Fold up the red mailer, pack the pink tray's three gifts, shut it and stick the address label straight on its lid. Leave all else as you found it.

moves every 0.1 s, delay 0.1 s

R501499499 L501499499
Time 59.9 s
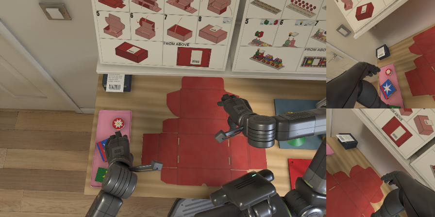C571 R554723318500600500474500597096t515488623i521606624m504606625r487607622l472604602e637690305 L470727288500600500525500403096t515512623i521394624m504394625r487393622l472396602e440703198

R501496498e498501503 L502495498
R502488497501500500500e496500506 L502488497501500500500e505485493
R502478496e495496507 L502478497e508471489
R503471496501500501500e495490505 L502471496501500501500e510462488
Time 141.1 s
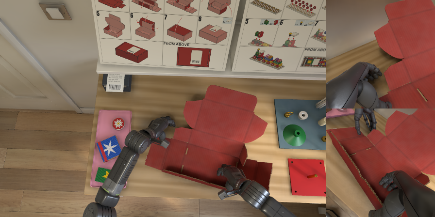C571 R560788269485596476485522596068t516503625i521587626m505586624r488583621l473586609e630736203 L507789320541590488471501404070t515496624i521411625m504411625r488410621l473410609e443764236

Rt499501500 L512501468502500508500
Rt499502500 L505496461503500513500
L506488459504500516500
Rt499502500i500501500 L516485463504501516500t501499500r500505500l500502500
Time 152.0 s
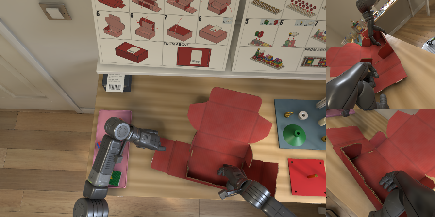C571 R561788269485596476485522596069t515502624i521588626m503583624r487581621l473586609e630736203 L486777303508600499402508515027t516482606i516423607m506456574r490460566l478461559e436753241

L487492497498494483500t500501500
L490493496498495483500
L493495497498496486500
L497497498499497492500
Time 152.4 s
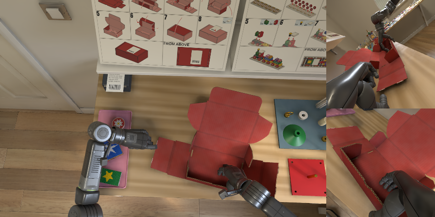C571 R561788269485596476485522596069t515502624i521588626m503583624r487581621l473586609e630736203 L481773302533594498406533507028t516483606i516423607m506456574r490460566l478461559e432756235

hold
L501499499500500500500
hold
hold
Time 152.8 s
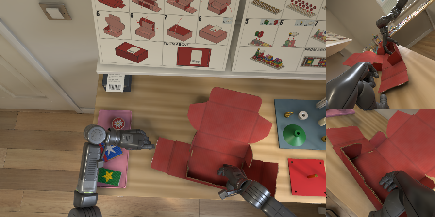C571 R561788269485596476485522596069t515502624i521588626m503583624r487581621l473586609e630736203 L480773301538593498407538505028t516483607i516423607m506456574r490460566l478461559e431757234

Lt500504505i500493504m500499505r500500501
Lt501517512i500476507m499488524r499498515l501501506
Lt501533511i502459503m498454540r497476541l499494529
Lt499544499i505460497m498423530r496436545l495461545
Lt496537489i505474494m499426509r498419524l490421523
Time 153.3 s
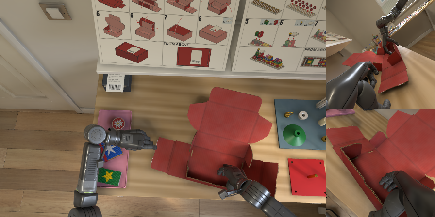C571 R561788269485596476485522596069t515502624i521588626m503583624r487581621l473586609e630736203 L480773301537593498407538505080t517507619i517391614m504431610r488450597l480460578e431757234

Lt497521488i503486495m500454493r501439501l490424498
Lt499507492i501494497r502472492l496452479
Lt501502497m500496497r501486492l501486488
L501499501500499500500t501498502i500503503m500504503r500498501l504503503
